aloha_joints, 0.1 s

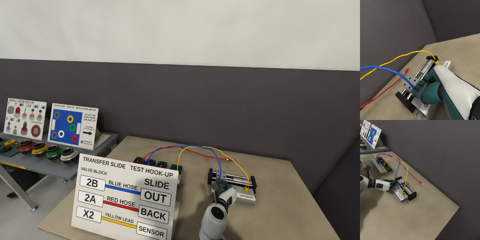R joints -24 18 114 -54 -72 159, 330 -443 69, 82 -37 -43, -41 -91 0, 0, tips 19 38 125, 18 55 127, 6 43 68, -10 41 61, -22 40 55. Torso joints 387. Base. Head -31 28. Camera 69 -47 656, 75 -46 -48, -52 -85 1
[-0.424, 0.305, 1.994, -0.935, -1.254, 2.781, 0.00, 0.019, 0.038, 0.125, 0.018, 0.055, 0.127, 0.006, 0.043, 0.068, -0.010, 0.041, 0.061, -0.022, 0.040, 0.055, 0.387, 0.000, 0.000, 0.000, -0.550, 0.491]

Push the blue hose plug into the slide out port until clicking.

[-0.415, 0.311, 1.994, -0.892, -1.269, 2.753, 0.00, 0.016, 0.047, 0.122, 0.018, 0.045, 0.124, 0.006, 0.043, 0.068, -0.010, 0.041, 0.061, -0.022, 0.040, 0.055, 0.386, 0.000, 0.000, 0.000, -0.550, 0.491]
